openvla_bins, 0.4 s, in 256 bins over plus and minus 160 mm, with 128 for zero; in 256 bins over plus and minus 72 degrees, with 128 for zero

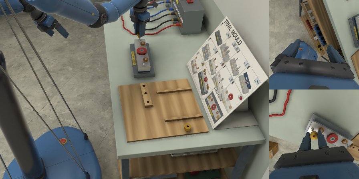R 25 -287 1530, 0 72 69, 69 50 -53, 26. L -378 -276 1504, 42 44 79, 83 18 -53, 94. Base. Camera 968, 0 -72 -69

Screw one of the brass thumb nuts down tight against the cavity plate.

127 128 137 128 127 128 0 128 128 128 128 128 128 255 128 128 128
